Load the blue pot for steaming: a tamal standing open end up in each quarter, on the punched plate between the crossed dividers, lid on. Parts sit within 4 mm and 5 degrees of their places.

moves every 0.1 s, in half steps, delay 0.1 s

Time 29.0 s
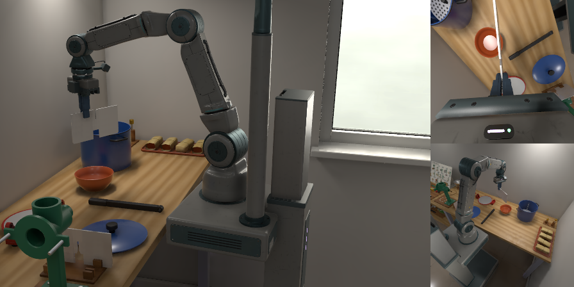C518 R394615666501600500578500437002e478539643

R493508625501468502500
R495510625503468501500
R495510625502468499500
R495512625502468499500
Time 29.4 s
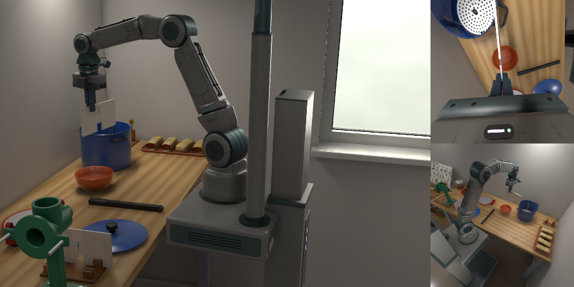C518 R393617693500600500591500458002e472543654

R494514623500470500500
R493516621501470502500
R495516612503472501500
R498514596502474499500
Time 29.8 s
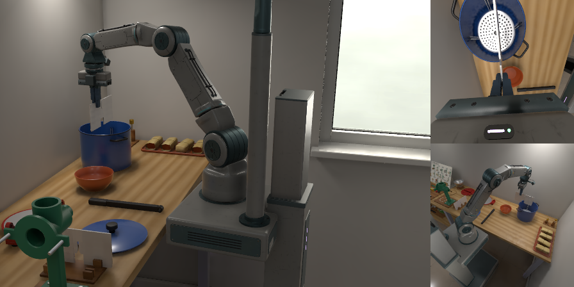C518 R392621720500600500598500480002e465553669

R498510566500482500500
R499506540501490502500
R500502519503496501500
R500500506502498499500
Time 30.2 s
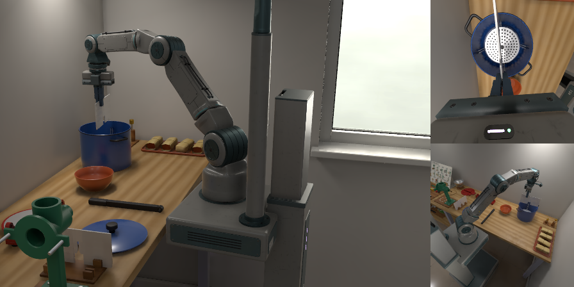C518 R391623733500600500600500492002e461562679

hold
R499498498
R501500497
R503508497
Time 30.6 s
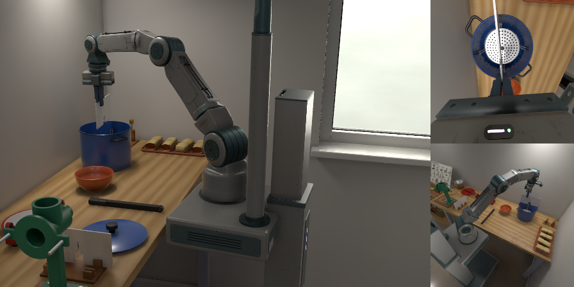C518 R391623733500600500600500492002e461563679

R506520498
R504528499
R502532499
R500536500
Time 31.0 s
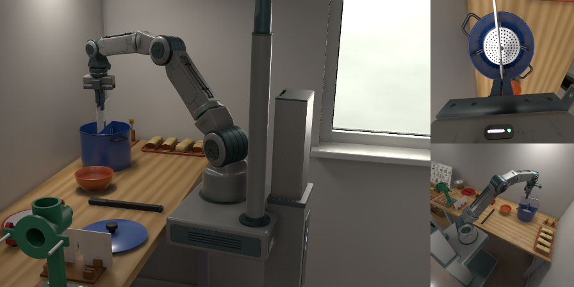C518 R392628733500600500600500492002e462562679

R500538500
R500538500
R500538500
R500550500
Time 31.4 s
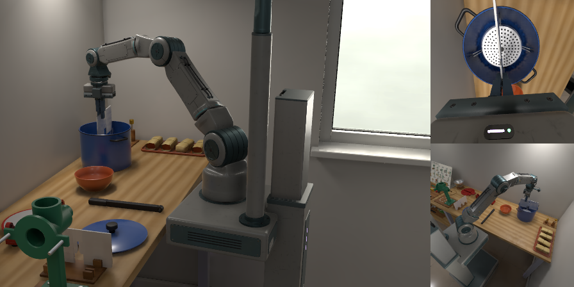C518 R392636733500600500600500492002e461563680

R501562502
R501570502
R500570500
R500560500
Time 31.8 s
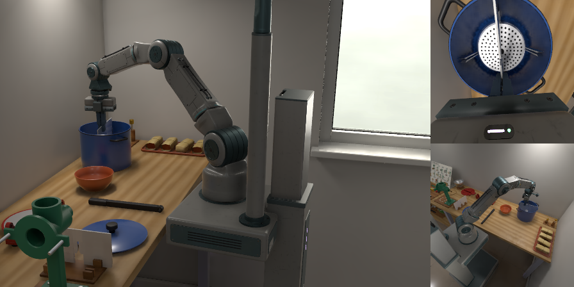C518 R392650733500600500600500492002e460566682

R500546500503500501500
R500530500
R502516499
R500506500
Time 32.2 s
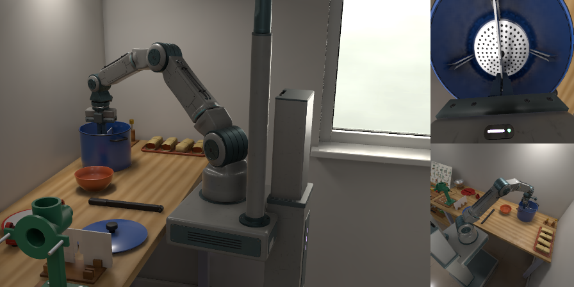C518 R392659733500600501600500492002e458569684

hold
hold
R500500500
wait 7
R500500500500500500518
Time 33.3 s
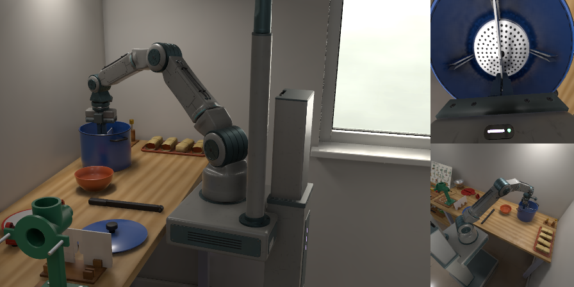C518 R392659733500600501600500492002e458569684

hold
hold
hold
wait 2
R500486500
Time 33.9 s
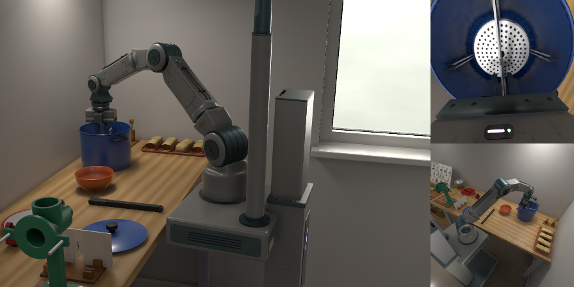C518 R392659733500600501600500492020e458569684

R500470500
R499446496
R496430489500498500500
R499424462500492500500
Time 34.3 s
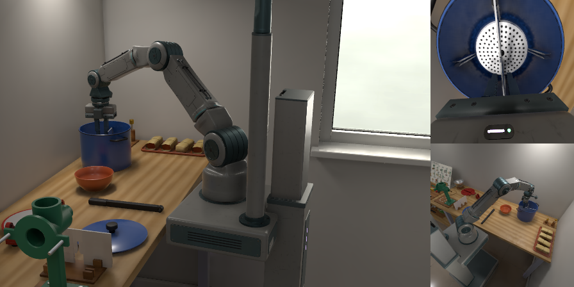C518 R392653733500600501600500492020e459567683

R504432433499484498500
R507446404499478498500
R508464389500474500500
R509476380500472500500
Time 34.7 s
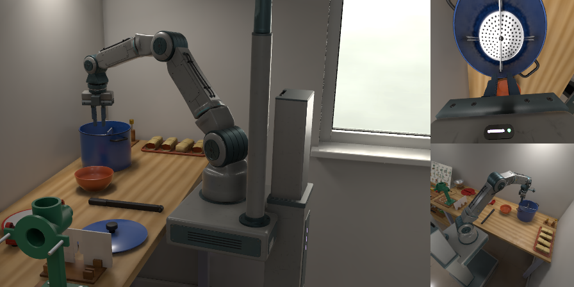C518 R392639719500600501600500503020e464557674

R512484377498472501503
R512492377497474499500
R510496378499474498500
R510500378500472500500
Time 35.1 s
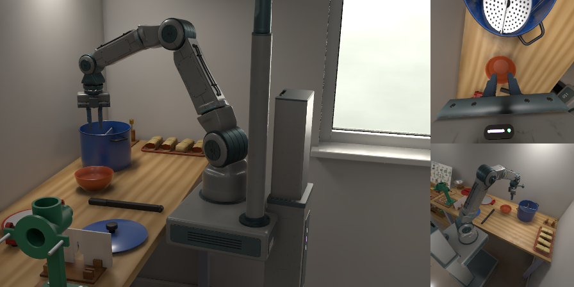C518 R395635693500600501597500523023e471546661

R512502377500472500500
R512502377497472499500
R510506378497472499503
R508508378500472500500
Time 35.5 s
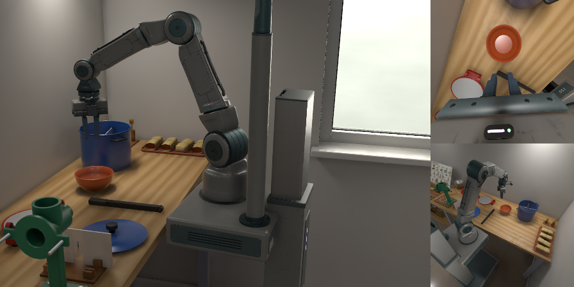C518 R397635666500600501590500543023e476541651

R510508378500472500500
R512510377498472501500
R513512379497472499500
R511512380499472498500
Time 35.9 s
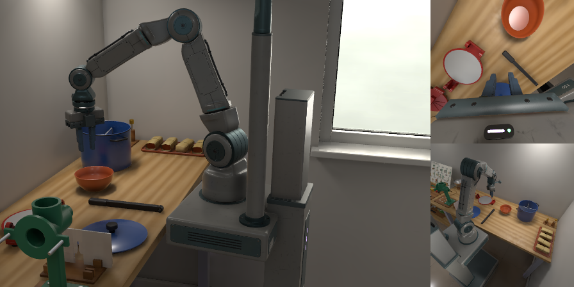C518 R400637640500600501579500561026e478539643

R510514378500474500500
R510514378500474500500
R511514380500472500500
R511516380497472499500
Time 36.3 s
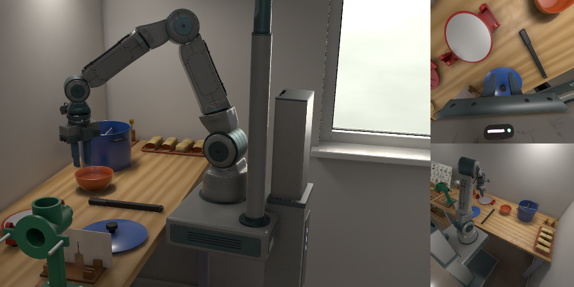C518 R402640613500600501565499576026e475539637

R510518378497472499500
R510520378498472501500
R511522380500472500500
R511522380500474500500
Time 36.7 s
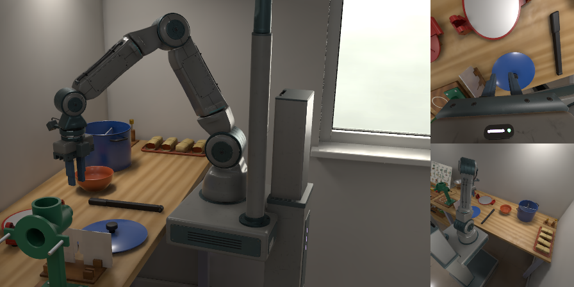C518 R404644587500600500547499588026e467543631

R510524382498474501500
R510526395498476501500
R509526410500480500500
R504524439500486500500
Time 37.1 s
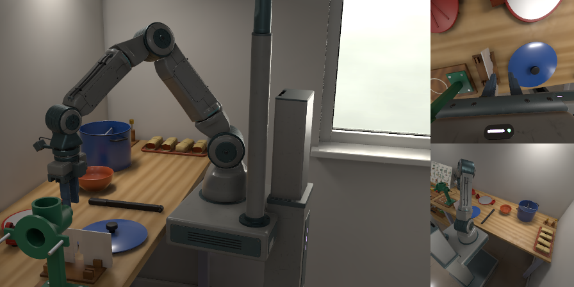C518 R407649562500600500529499596026e456549621

R501522466498492501500
R500512487
hold
hold
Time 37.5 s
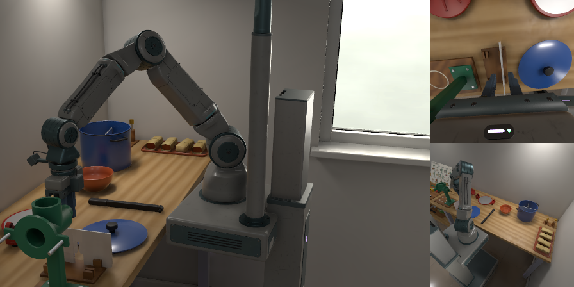C518 R407654552500600500522500597026e451553616

hold
hold
R501512502500498500500
R501526504501498502500
R501540504
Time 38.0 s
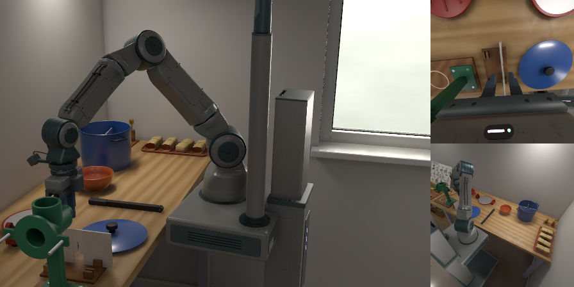C518 R407655552500600500522500598026e451554616

R502546499
R500538500
R500524500
R501512502
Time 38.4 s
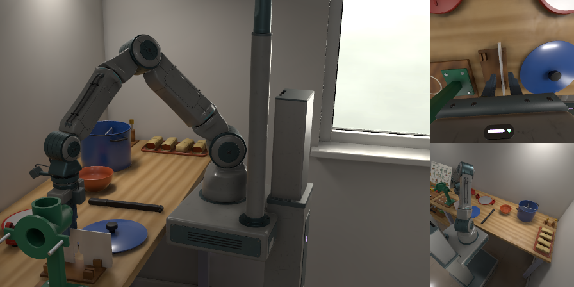C518 R407663553500600500522500598026e448556614

hold
hold
R500498500500500500474
hold
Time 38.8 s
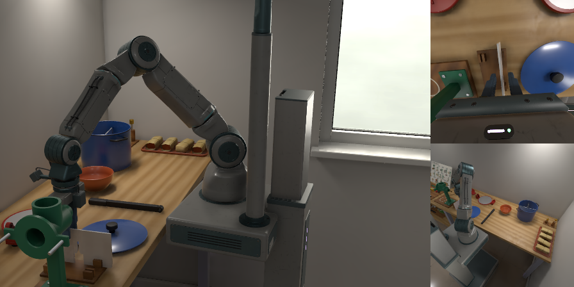C518 R407665553500600500522500598026e447557614

hold
hold
hold
hold
R502484499
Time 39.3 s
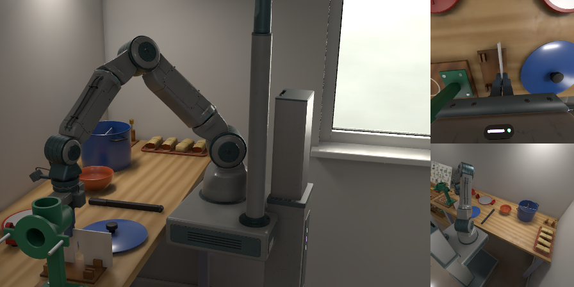C518 R407665553500600500522500598002e447557614

R503468501
R503442503
R503424509499504498500
R502418535500516500500
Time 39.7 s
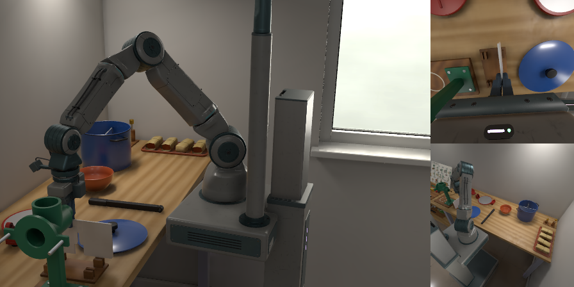C518 R408656553499600500522500598002e450554615

R499422564502530499500
R497434588500540500500
R495448601500546500500
R495460608500548500500
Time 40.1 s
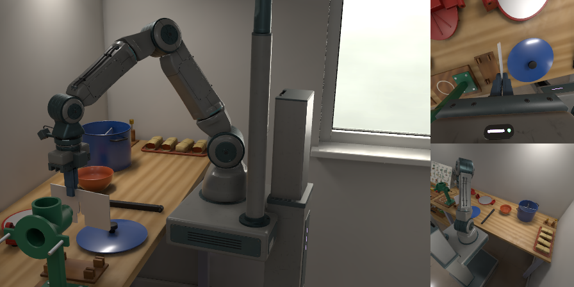C518 R407641568499600500545500589002e462545623

R495468608501548497500
R493474608501550497500
R493476608500550500500
R494478610500550500500
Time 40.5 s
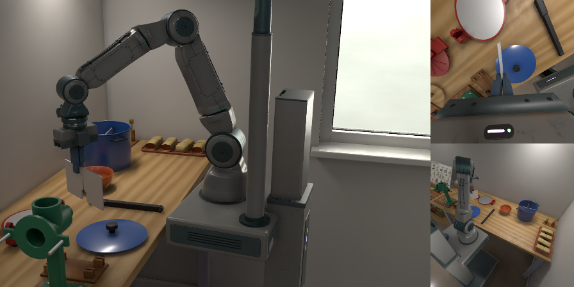C518 R406634592500600500574500567002e474539630

R495480612502550499500
R492484611502550499500
R494486610500550500500
R494486610500550500500
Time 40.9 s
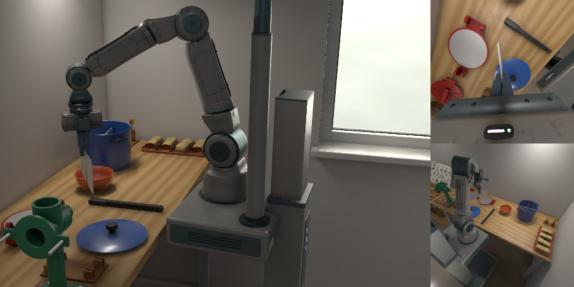C518 R405630616500600500594500535002e482536633

R495486612502550499500
R494488610502550499500
R494488610501550502500
R494490610501550502500
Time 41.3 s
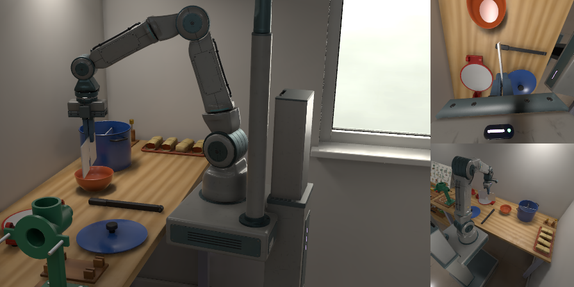C518 R403627640500600501600500497002e485536637

R495490612500550500500
R493490613500550500500
R492492611500550500500
R494492610502550499500
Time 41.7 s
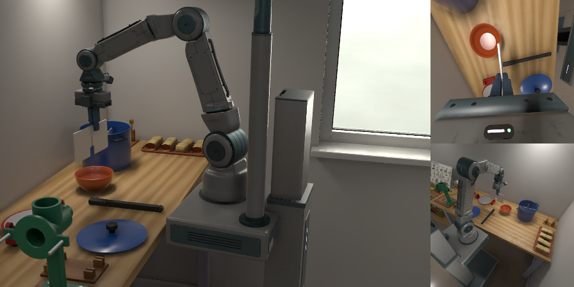C518 R402625664500600500592500460002e483537643

R494494610502550499500
R494494610500550500500
R495494612500550500500
R495494612501550502500
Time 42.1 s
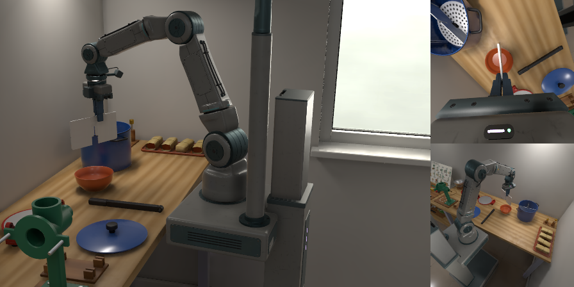C518 R401624688501600500570500428002e477540650

R494494610501550502500
R494494610500550500500
R495494612502550499500
R495496612502550499500
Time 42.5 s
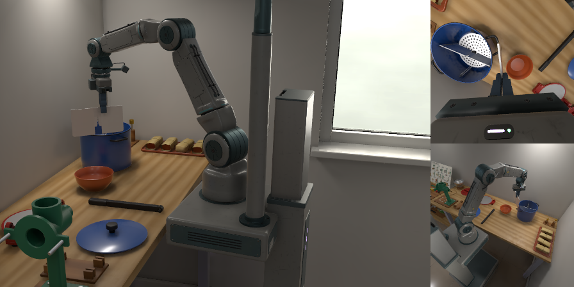C518 R399623712501600500538500408002e470547661

R495496608501550502500
R494496599501546502500
R496496586500538500500
R498498560500526500500
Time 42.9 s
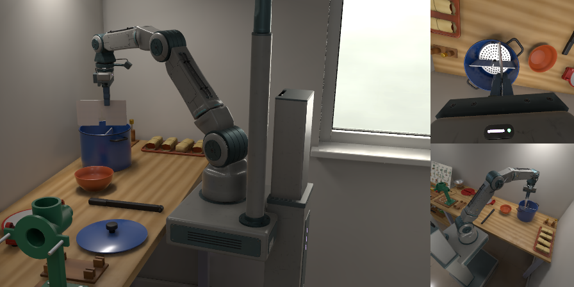C518 R398622735501600500503500400002e462557673

R501498538503518501500
R501496516
hold
hold
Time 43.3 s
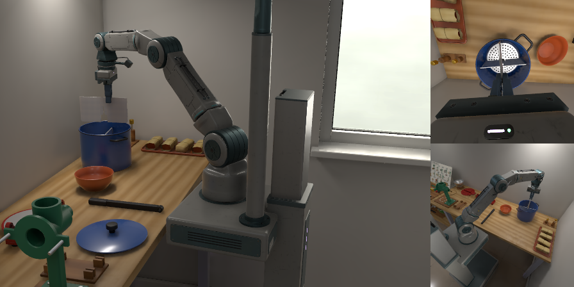C518 R398622742500600501492501400002e459563678

R500512500498500501500
R502522499
R502532499
R502534499
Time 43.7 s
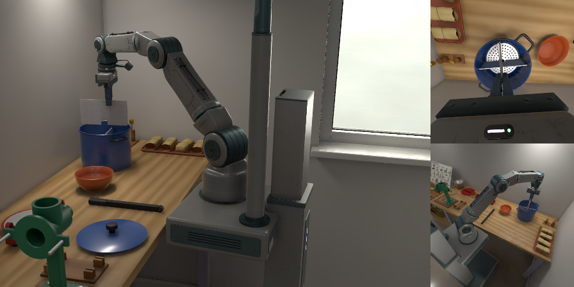C518 R398625742500600500492500400002e459564679

R502538499
R500540500
R500538500
R500538500
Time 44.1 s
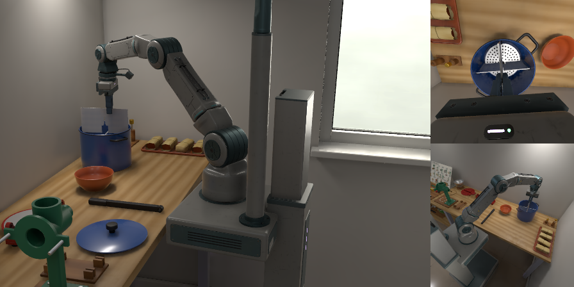C518 R398634742500600500492500400002e459564679

R500546500
R502560499
R500570500
R500574500
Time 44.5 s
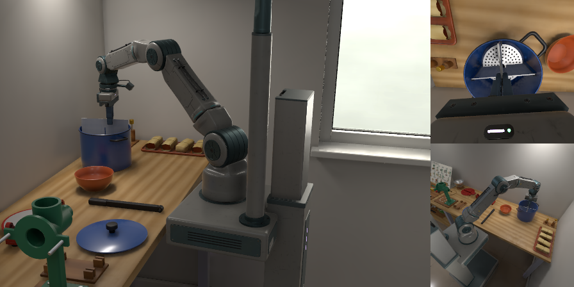C518 R399645742500600500492500400002e458566680

R500564500
R502548499
R502530499
R502516499
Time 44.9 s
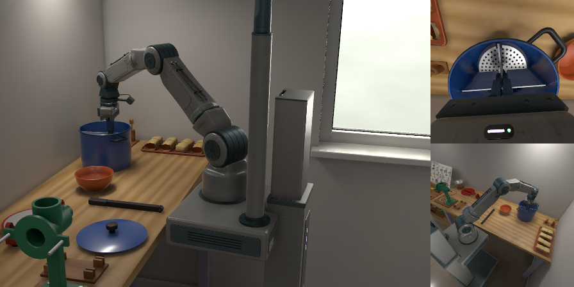C518 R399658742500600500492500400002e456569682

R500506500
hold
hold
R500500500
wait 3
R500500500500500500518
hold
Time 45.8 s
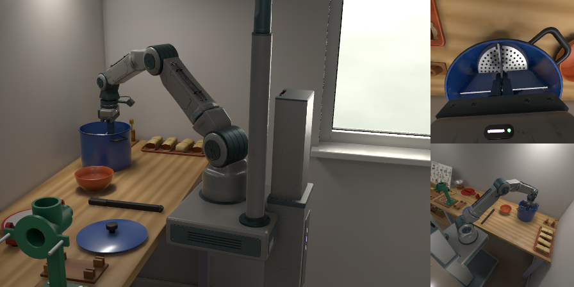C518 R399659742500600500492500400002e456570683

hold
hold
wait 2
R500486500
R499468498
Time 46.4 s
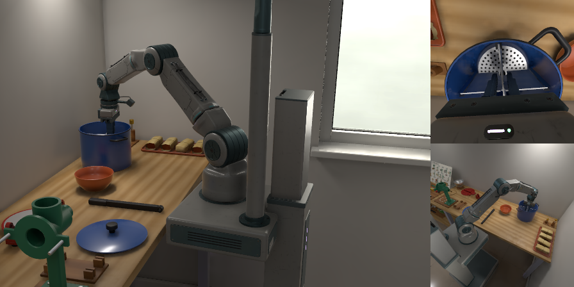C518 R399659742500600500492500400020e456570683

R502444499501498502500
R509428501501492504500
R532426512505478515500
R553432524513464525507
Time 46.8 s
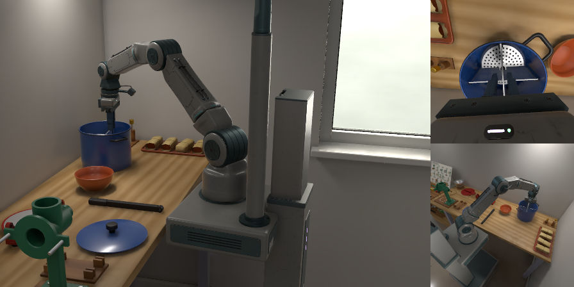C518 R400647742497600501497501400020e458566681

R569446533521458529500
R575462538528456526508
R580478540535456522500
R585488542542458517508
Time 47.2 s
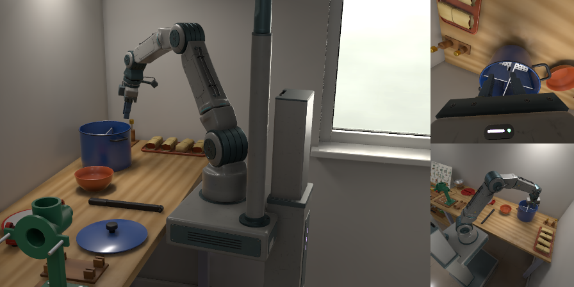C518 R415636750475596514526520406035e478552677

R587498544549462508500
R587506544553466501508
R587514542554472490500
R589520543555478481507
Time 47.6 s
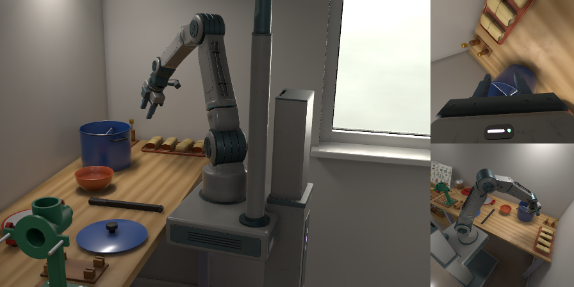C518 R434637759464585539548552430051e494544672

R587528544553482471500
R584532541549486466503
R571534534543488464500
R566532530536494462500e414518492
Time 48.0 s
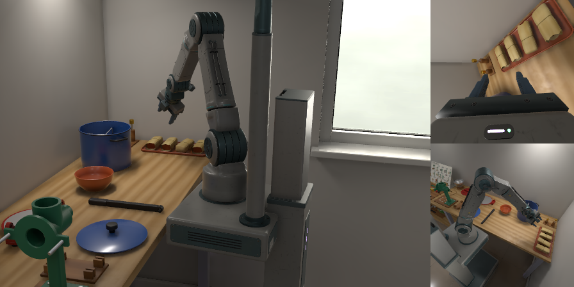C518 R452643768474572564568561460061e494542669

R566534530534496458500e401530496
R573542532533498450500e378550502
R573548532531500445500
R572552530528502440500
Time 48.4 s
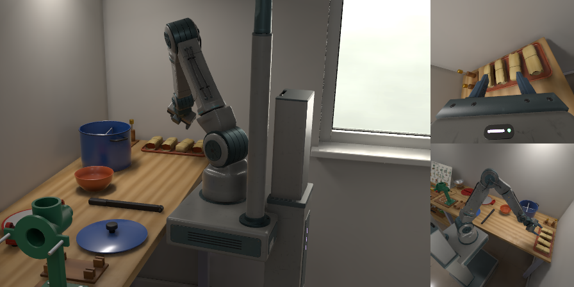C518 R467652774493560580587543476061e474549669

R567554528524502441500
R557554523518504447500
R544548516513504457500
R527538510509504471500
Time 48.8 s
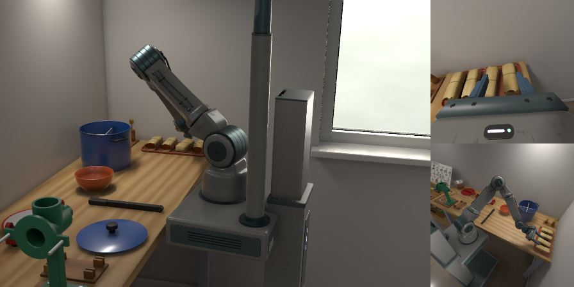C518 R481664779515545588597508479061e446571672

R512526504505502485500
R503512503
hold
R500500500
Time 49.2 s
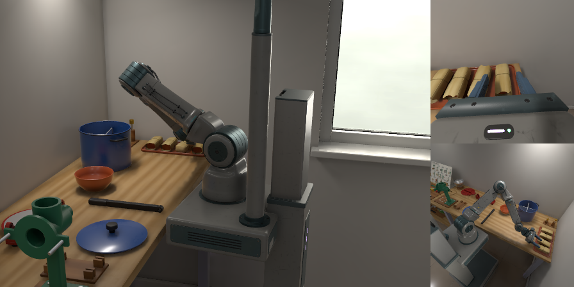C518 R484668780520540589598499478061e437585673

hold
R499506498
R497520497
R496536495e491526510
R497550497e491538516
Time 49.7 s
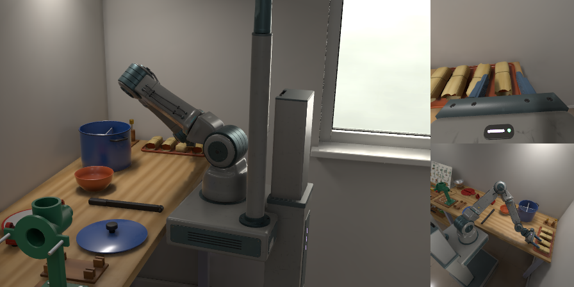C518 R483671780520541589598499478061e436587673

R502552499
R500540500
R500522500
R502510499
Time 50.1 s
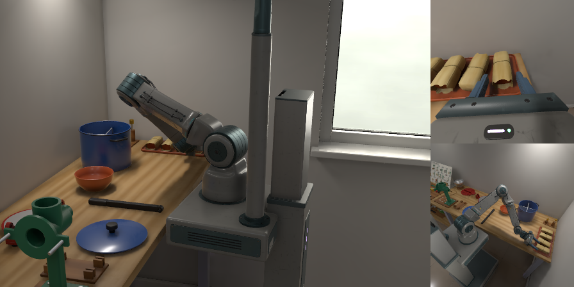C518 R483680780520540589598499478061e434595676

hold
hold
R500500500500500500460
R500500500500500500460
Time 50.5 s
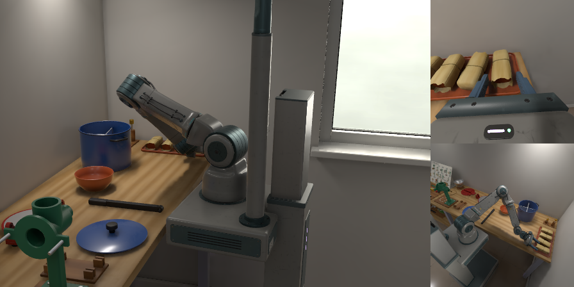C518 R483681780520540589598500478061e433596677

R500500500500500500460
R500498500500500500490
R500498500500500500490
R500498500500500500490
hold
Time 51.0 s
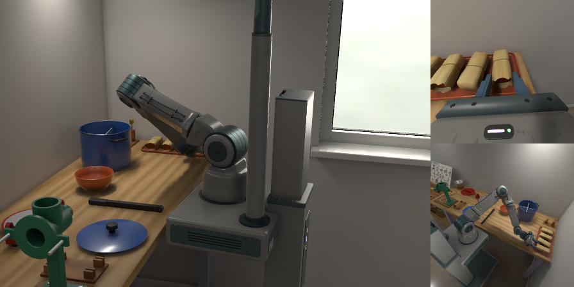C518 R483681780521541589598499478044e433596677

hold
hold
R500500500500500500500
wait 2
R498492501492500501500
R499484503482500504500
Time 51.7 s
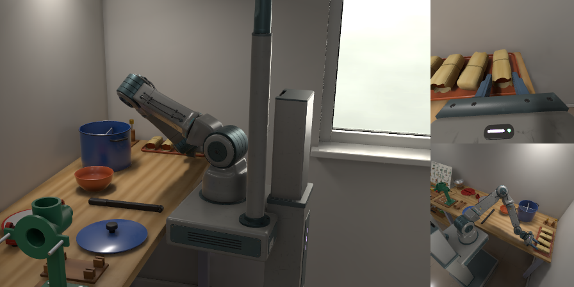C518 R483681780521541589597499478044e434596677

R503474508467500509500
R503464514455500511500
R505458520445500513500
R507456525441500512500
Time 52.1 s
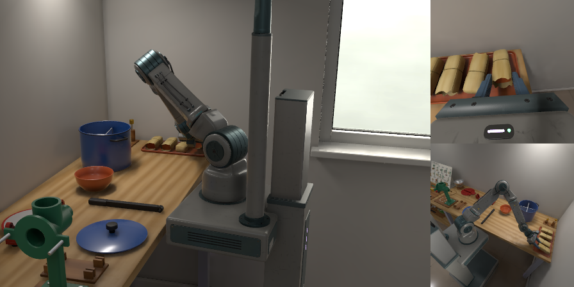C518 R483675782517565574597499478044e448576681

R507450532441500514500e666432552
R506444534446500515500e634472551
R495434523460502514500
R490426508478506510500
